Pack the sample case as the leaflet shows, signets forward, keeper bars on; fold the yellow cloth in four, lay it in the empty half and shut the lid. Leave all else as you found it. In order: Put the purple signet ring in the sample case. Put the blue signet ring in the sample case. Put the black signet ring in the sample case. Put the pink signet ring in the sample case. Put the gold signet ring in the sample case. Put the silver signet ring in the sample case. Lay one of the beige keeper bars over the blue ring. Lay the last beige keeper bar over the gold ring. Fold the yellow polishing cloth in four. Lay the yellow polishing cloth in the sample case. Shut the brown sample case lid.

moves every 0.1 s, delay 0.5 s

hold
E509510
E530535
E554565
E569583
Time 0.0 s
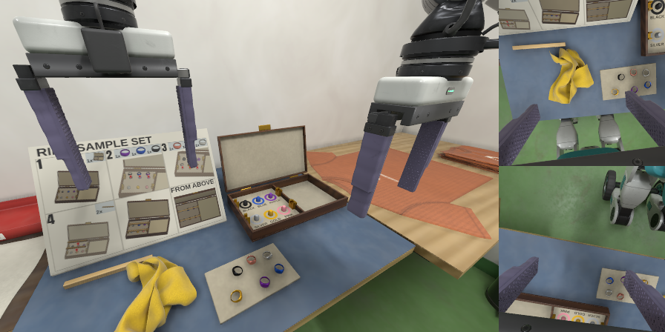C525 R554540312500600500412500453128e613491268 L462528312500600500588500547128e442479241 E472525

E566580
E546555
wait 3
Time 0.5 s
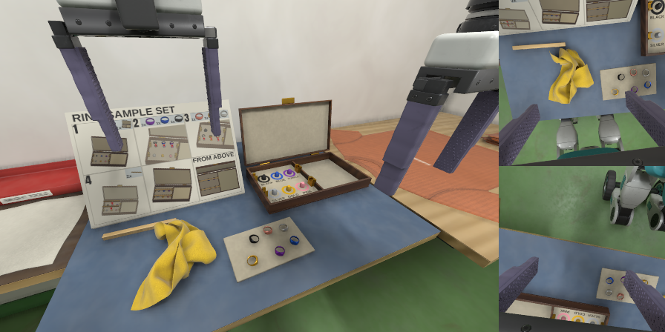C535 R566537305500600500406500466128e617487253 L474525318500600500594500534128e445476251 E480535

hold
hold
hold
B500500501
B504500509
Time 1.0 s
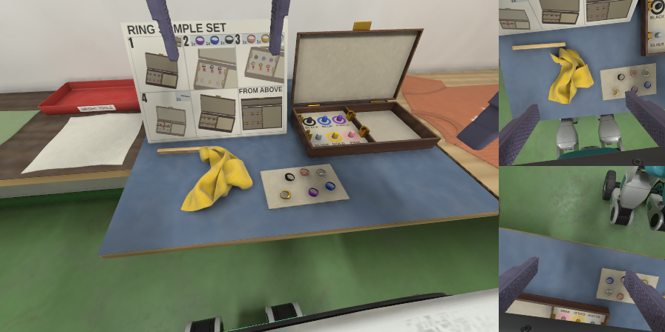C549 R580532294500600500401500485128e620482233 L493520325500600500599500515128e450471265 E491549

B509500524
B513500534
B513500532
B508500518
hold
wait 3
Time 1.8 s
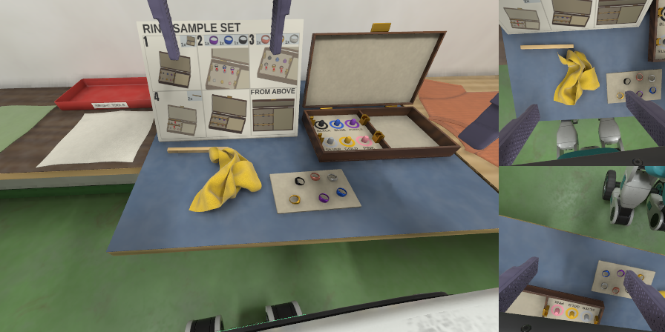C549 R580532294500600500401500485128e620482233 L493520325500600500599500515128e450471265 E491549

hold
hold
hold
R501500500500501500500
R502501500500502501500
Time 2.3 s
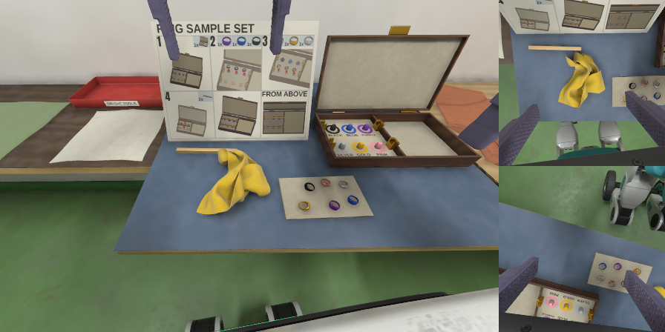C549 R580532294500600500401500485128e620482233 L493520325500600500599500515128e450471265 E491549

R503502500501504503500
R505503499501505504500
R506504499501506505500
R506505499501508506500
R506507499500509506500
R506509500500510507500
R505510501500511509500
R503511501499511510500e513525496
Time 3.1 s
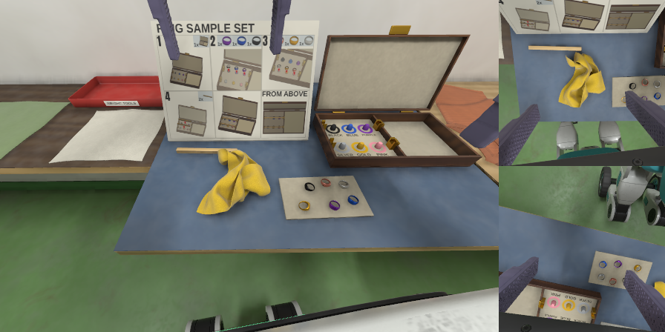C549 R581533293495600501400495492128e623487231 L493520325500600500599500515128e450471265 E491549

R500513501498510510500e513528500
R497514502498509510500e513530502
R494515504497509510500e512530505
R490515505496508510500e511531510
R486515506496507510500e510534514
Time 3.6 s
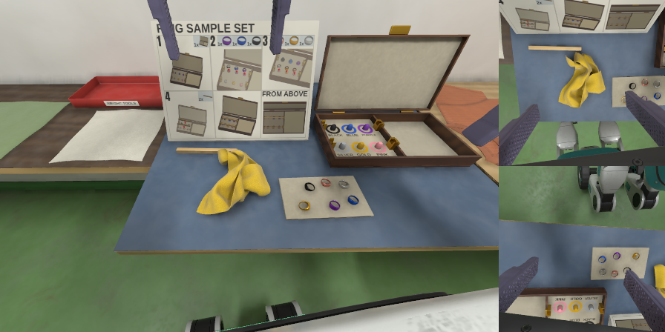C549 R584537293482598504402482508128e629496228 L493520325500600500599500515128e450471265 E491549

R483514506495506510500e507531519
R479513506494504508500e505527523
R475511507494503507500e503525528
R473510507494502505500e501521530
R471508506494501503500e499515531
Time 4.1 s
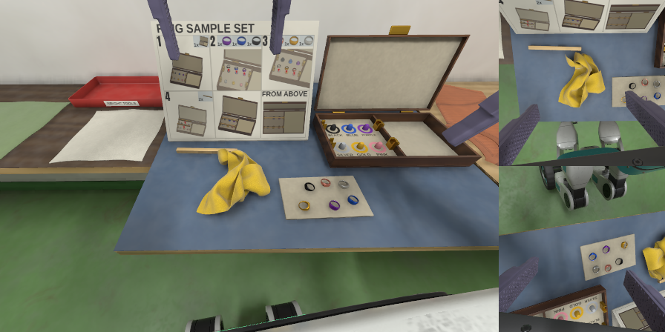C549 R581545295462592504412462528128e636516232 L493520325500600500599500515128e450471265 E491549

R470507504494501501500
R471506503495500499500e494507533
R472505502495499497500e492500533 Le499498500
R474504502496500495500e490493531 Le499500500
R474503501497501493500e487488532
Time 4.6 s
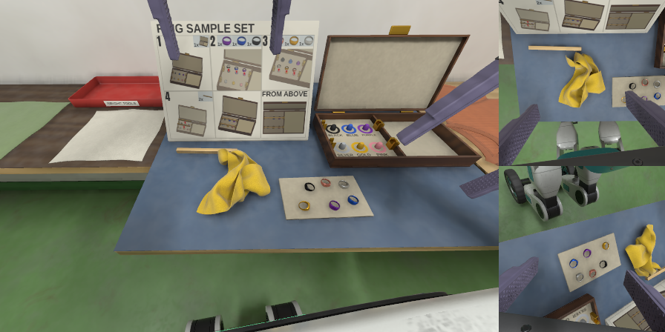C549 R570551299450587498419455538128e638527243 L493520325500600500599500515128e450471265 E491549

R478503500498501491500e487483528
R483503499499502490500e487481524
R487503500500502490500e487479520
R490503500500503490500e487477516
R493503501501504489500e488475512
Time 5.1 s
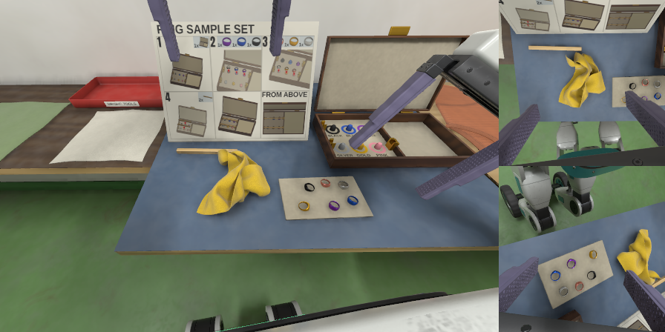C549 R554555300453588489418462542128e634529261 L493520325500600500599500515128e450471265 E491549

R496502502502505489500e488477510
R499502502503505490500e489478506
R501502502503505490500e491478503
R503501503503505491500e490479502
R504500503503505492500e491481500
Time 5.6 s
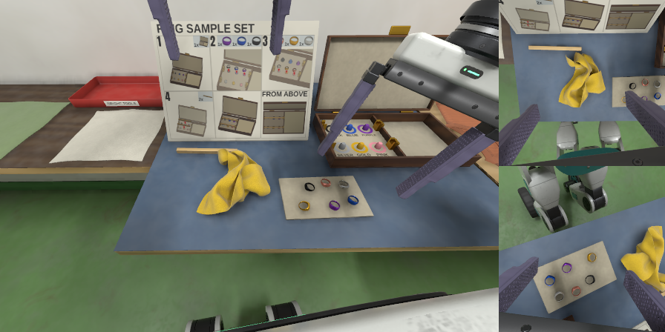C549 R545556300471595488414479546128e627518274 L493520325500600500599500515128e450471265 E491549

R504499503503504493500e492484500
R503499502503504494500e494487499
R503500502502503496500
R503500501501502497500e497493499
R502500501
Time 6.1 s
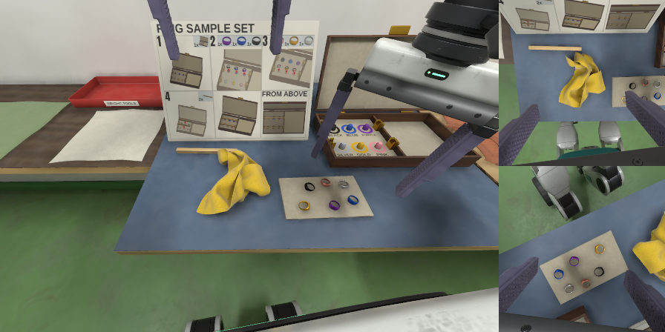C549 R545557302489599495416494554128e620505278 L493520325500600500599500515128e450471265 E491549

hold
R500500500501500500500
hold
R500500500500500500500
R500501500500500500460 L499500500
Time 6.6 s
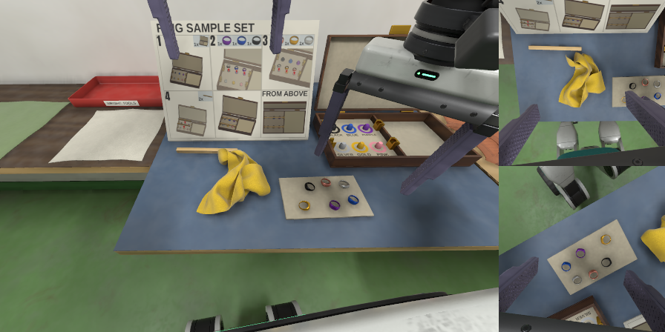C549 R547557303499600499420500559128e617499278 L493520325500600500599500515128e450471265 E491549

R500511500500500500460 L491504498
R500524500500500500460 L480509496e474496497
R499538500 L466514494e460495495
R499546501500500500460 L456519492e449498493
R500541500500500500460 L451520491e447501491
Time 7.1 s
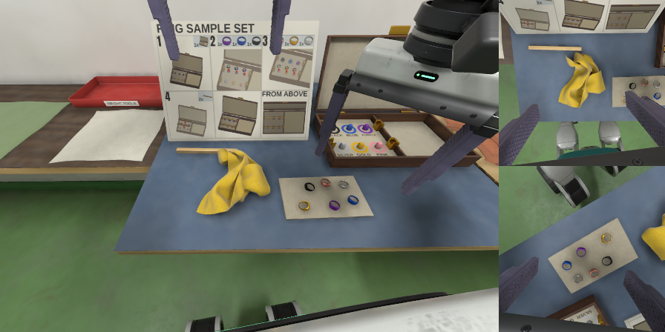C549 R547557303500600500420500560128e617499277 L493520325500600500599500515128e450471265 E491549

R500530499500500500460 L450521491e449505491
R500517499500500500468 L450521490e450510491
L450522490e454511488
L449522491e456515488
L450521491e456520489
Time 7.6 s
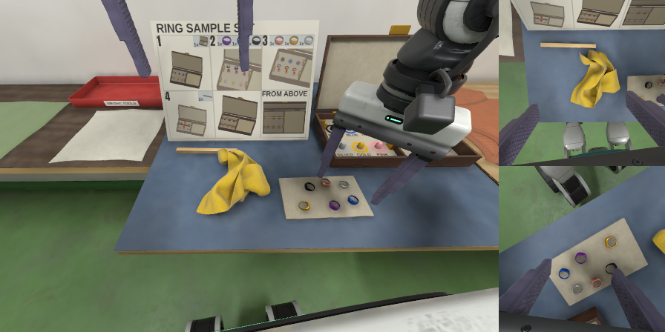C549 R547572303500600500420500560082e618504280 L479526322500600500599500515128e433469263 E491549

L450521490
L452520491e462524487
L462516493e471522490
L474511495
L487505497
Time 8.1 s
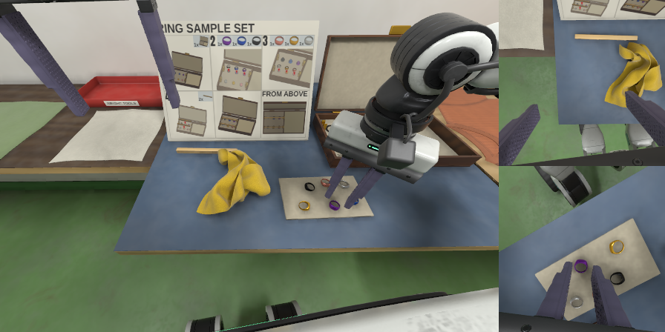C549 R547581303500600500420500560029e618507281 L451538317501600501599499515128e406475256 E491549

L495502499
hold
hold
R501506501
R501511502500499500500
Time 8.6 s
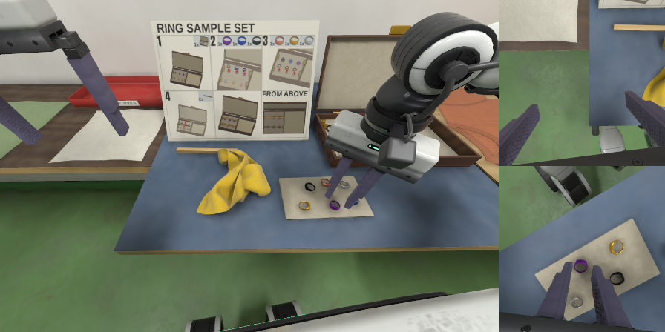C549 R547581303500600500420500560029e619506281 L429548313501600500599499515128e388486250 E491549

R501513501500498500500
R501512500
R501510500
R500509501e499500501
hold
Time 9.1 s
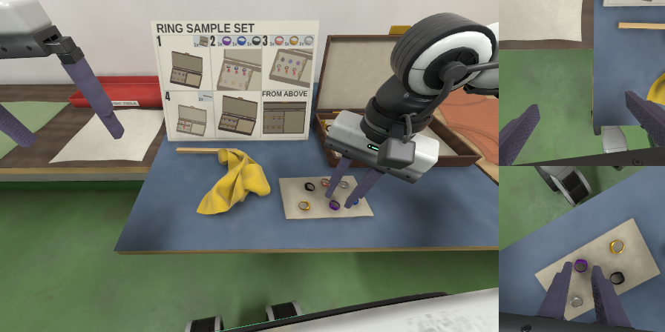C549 R547582303500600500420500560029e618507281 L427548313500600500599500515128e387486249 E491549

R500501500
hold
hold
R500500500500500500489
hold
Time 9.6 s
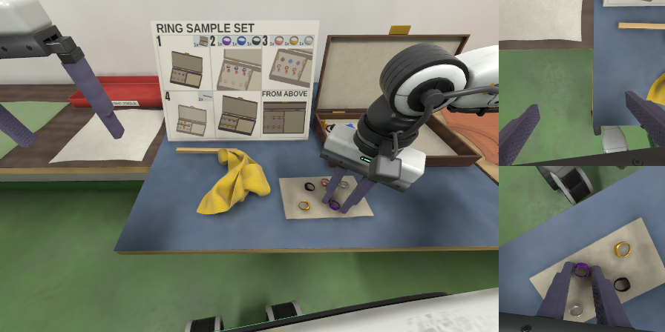C549 R547588303500600500419500558029e618509283 L428548313500600500599500515128e387486249 E491549

hold
hold
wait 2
R500498500
R500488500500500500496
R501477502
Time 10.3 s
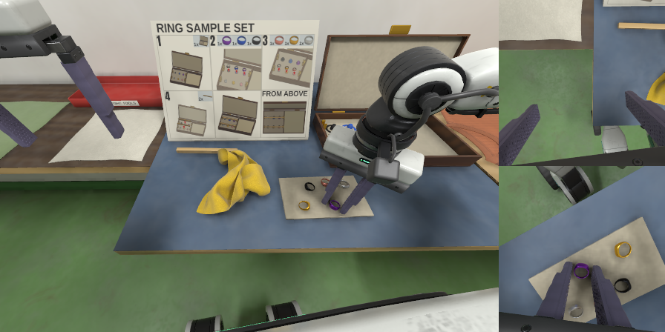C549 R547588303500600500419500558026e618509282 L428548313500600500599500515128e387486249 E491549

R505467508500498500500
R511462517500495500500
R519471529499491500500e503496494
R526484540499489499500
R530493546500488499500
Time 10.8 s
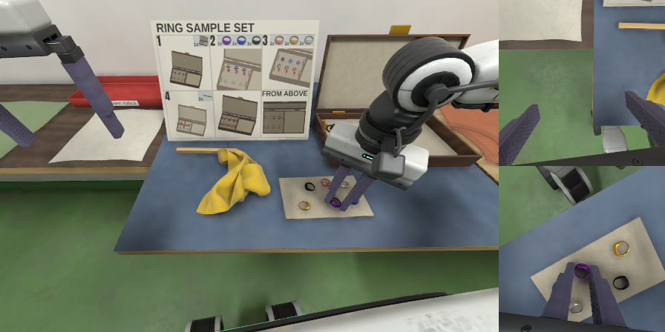C549 R547585303500600500419500558022e619508282 L428548313500600500599500515128e387486249 E491549

R531497547501487499500 L500500500
R532498548501486499500
R532498548501486499500
R531498548501487499500e491499510
R532498548502487499500e488497513
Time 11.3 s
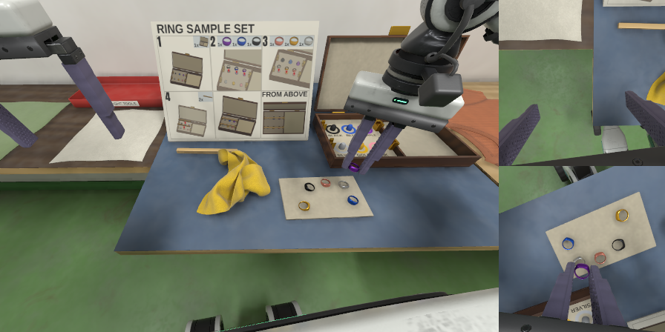C549 R557571318500600499411500546022e620507279 L428548313500600500599500515128e387486249 E491549

R532498549502487499500e485498516
R531500548501487499500
R527507543501488499500
R523514535501490499500
R515519522502494499500
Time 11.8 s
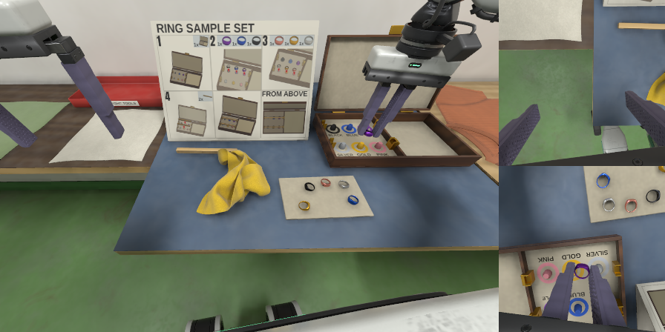C549 R574568344499600499403500522022e618509283 L428548313500600500599500515128e387486249 E491549

R506521510
R502515504501499499500
hold
hold
hold
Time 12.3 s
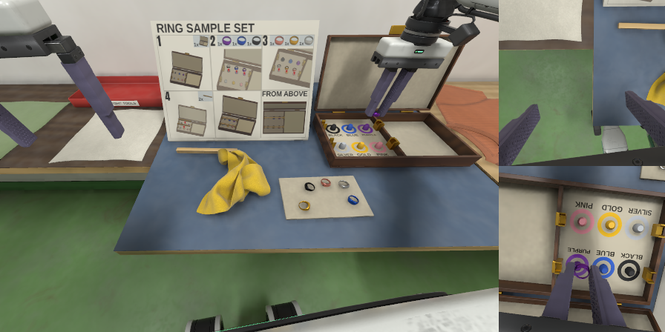C549 R588572365499600499400499501022e608510293 L428548313500600500599500515128e387486249 E491549

R500506500
R500511500
R500512499
R500510500500499500500
R500509500
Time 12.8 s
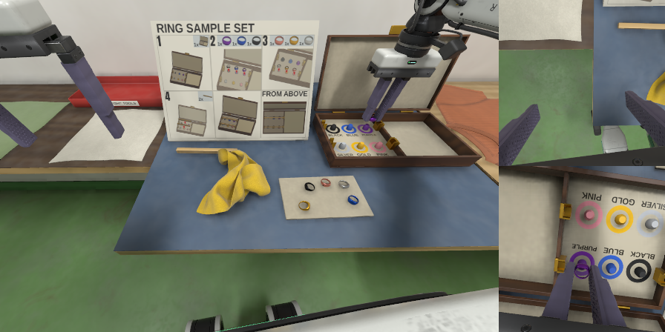C549 R589576367500600500400500500022e608513295 L428548313500600500599500515128e387486249 E491549

R500508500
R500507500
R500507500
hold
hold
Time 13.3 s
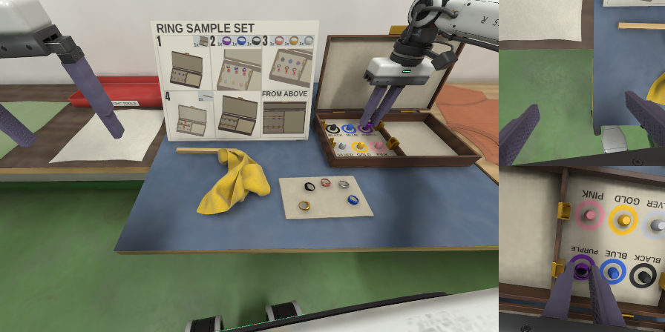C549 R589582367500600500400500499022e609514295 L428548313500600500599500515128e387486249 E491549

R500500500
hold
R500500500500500500510
R500500500500500500507
hold
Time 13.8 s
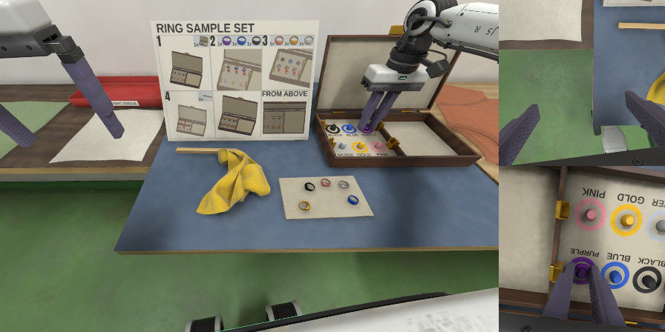C549 R589585367500600500400500499022e609516295 L428548313500600500599500515128e387486249 E491549

hold
R500498500
R500488500
R499477499
R497468495500502500500
R494466487500505500500e504484491
R487476472500510500500e514486483
R479490458500515500500e522493476
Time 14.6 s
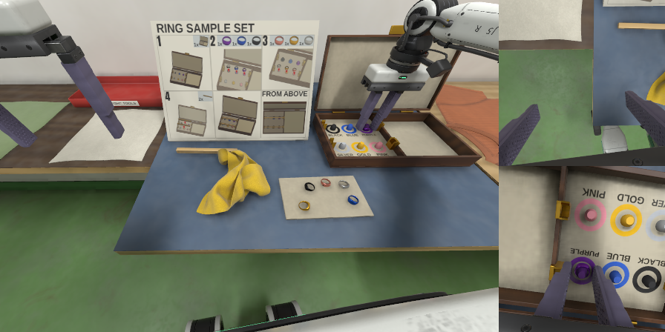C549 R589583367500600500400500499032e609515295 L428548313500600500599500515128e387486249 E491549

R475499449499519500500
R472503444499521500500
R471504442499521501500
R471504442499521501500
R471504442499521501500e511501484
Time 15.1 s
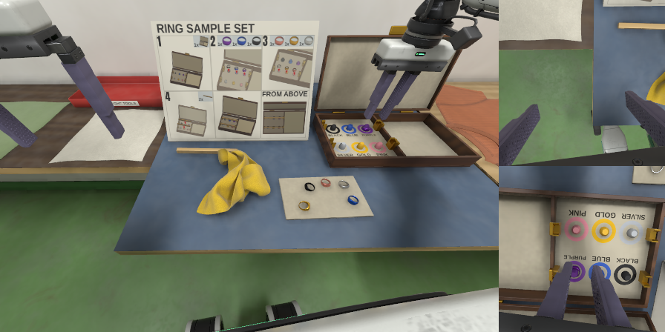C549 R585570358500600501401500510029e612510290 L428548313500600500599500515128e387486249 E491549

R472505443498520501500e508499487
R475511450498518501500e505501492
R480518460499515501500e503502495
R487522475499509501500e502505499
R494521489
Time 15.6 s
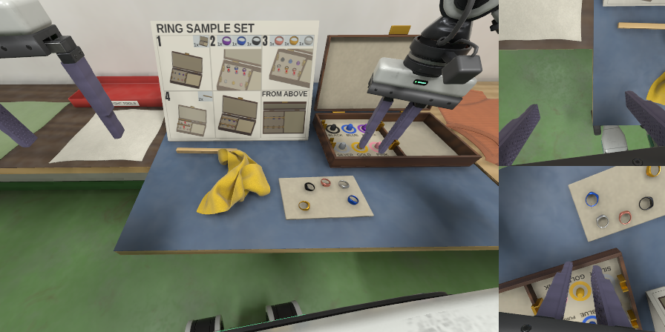C549 R568571325501600501414500551029e624511275 L428548313500600500599500515128e387486249 E491549

R498514497498501501500
hold
hold
R500500500
R500502500
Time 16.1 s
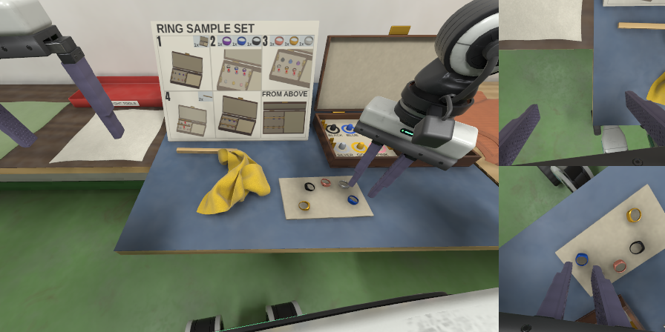C549 R559579307501600501427500568029e626512273 L428548313500600500599500515128e387486249 E491549

R500508500
R500514500500499500500
R500515500
R500513500
R500508500
hold
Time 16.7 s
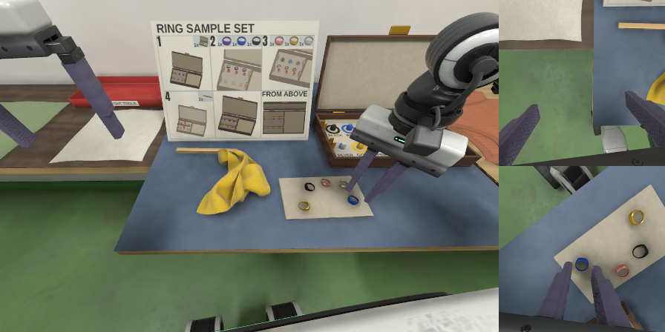C549 R559582307500600499427500568029e626513273 L428548313500600500599500515128e387486249 E491549

hold
hold
R500500500501499500489
hold
R500499500500500500500
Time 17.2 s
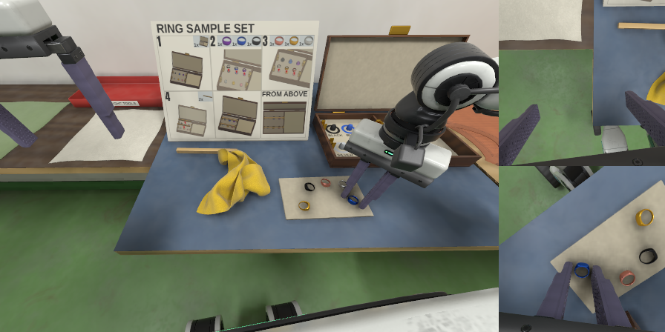C549 R559589307500600499427501568029e626515274 L428548313500600500599500515128e387486249 E491549

hold
R500500500
hold
R500494500
R500483500500500500495
R501472505500498500500
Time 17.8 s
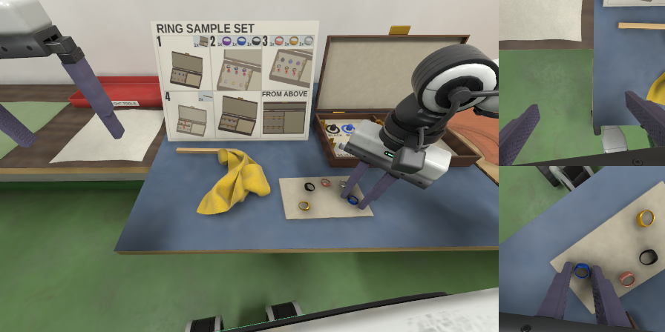C549 R559588307500600500426500567029e626515274 L428548313500600500599500515128e387486249 E491549

R504463513500496500500e496486499
R508465525499492500500
R511477539500486500500
R514489549500482499500
R516495554500481499500
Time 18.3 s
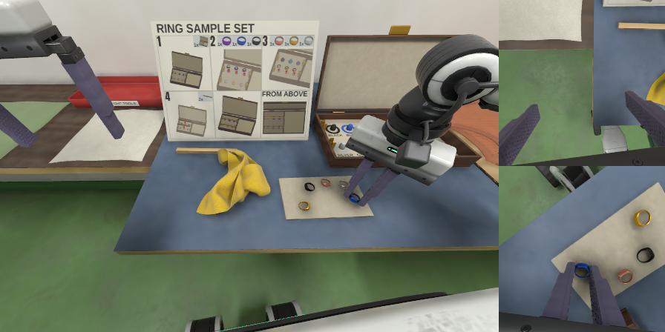C549 R559583307500600500426500567022e626514273 L428548313500600500599500515128e387486249 E491549

R516496555501481500500e484494519
R516497555502481500500e482493519
R517498555502481499500
R517498555501481499500
R515502551501482499500
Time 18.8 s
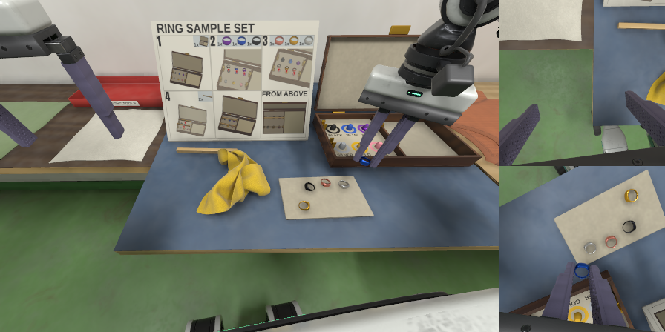C549 R564570323500600499414500551022e622509277 L428548313500600500599500515128e387486249 E491549

R513509544502485499500
R510517532502489499500
R506522518502494500500
R502518507
R501509502
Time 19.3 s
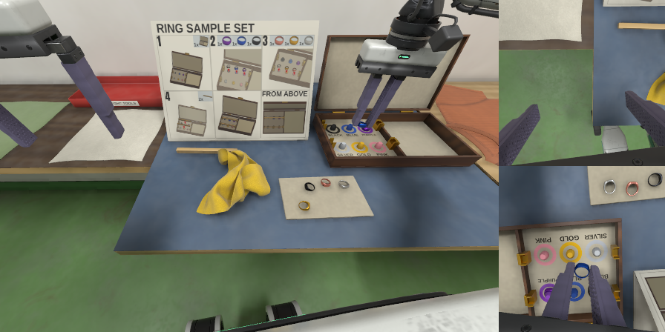C549 R573568356499600498401500514022e608508292 L428548313500600500599500515128e387486249 E491549

R500502500500500499500
hold
R500500500
R500503500
R500509500
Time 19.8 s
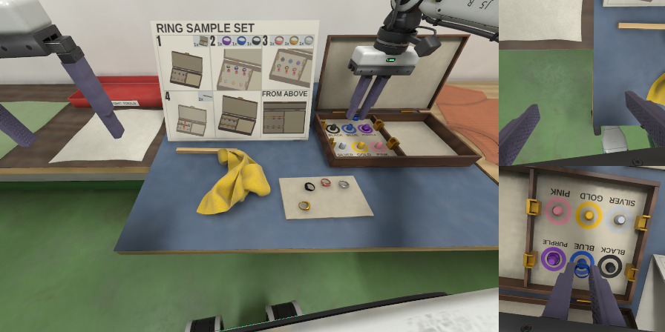C549 R577576367500600500400500500022e604512297 L428548313500600500599500515128e387486249 E491549

R500512500
R500511500
R500510500
R500509500
R500508500
